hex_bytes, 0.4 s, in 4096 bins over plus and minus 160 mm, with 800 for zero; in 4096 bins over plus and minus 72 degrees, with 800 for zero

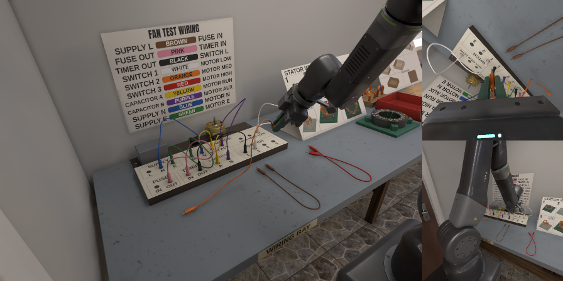R 182 353 685, -42 82 40, -17 36 -92, 11. Base. Camera 1335, -4 49 87, 100 9 0

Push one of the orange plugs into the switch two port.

8EE4FDAE678E6F6ABDFFF800800800
